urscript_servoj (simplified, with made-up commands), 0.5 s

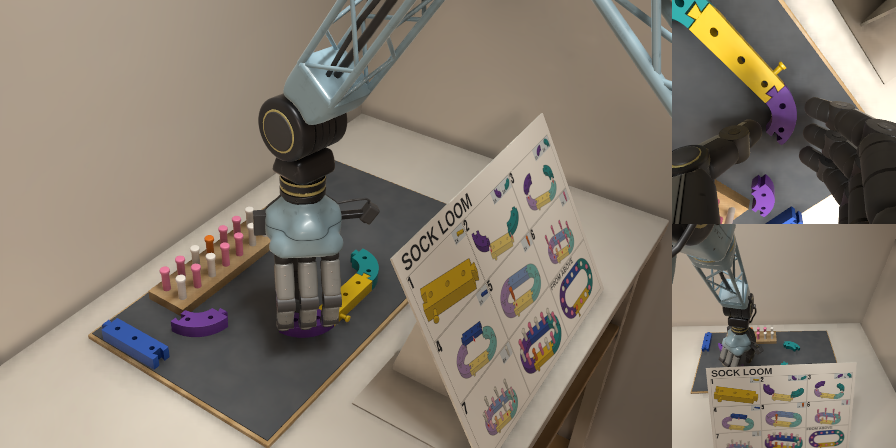R joints 21 50 9 98 -8 36 -144, 717 -160 63, -4 6 -100, -70 71 7, 44, tips 0 -36 175, 30 30 178, 0 31 178, -30 30 178. Torso joints 554. Base. Camera 205 522 823, 45 -67 -59, -82 -57 2
servoj([0.3721, 0.8710, 0.1582, 1.7126, -0.1320, 0.6216, -2.5059])
rq_move(182)
set_thumb([0.000, -0.036, 0.175])
set_index([0.030, 0.030, 0.178])
set_middle([0.000, 0.031, 0.178])
set_ring([-0.030, 0.030, 0.178])
set_torso([0.554])
set_base([0.000, 0.000, 0.0000])

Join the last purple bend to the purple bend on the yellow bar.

servoj([0.2211, 0.9434, 0.1332, 1.4846, -0.1117, 0.7529, -2.3885])
rq_move(189)
set_thumb([0.000, -0.033, 0.175])
set_index([0.030, 0.031, 0.178])
set_middle([0.000, 0.030, 0.178])
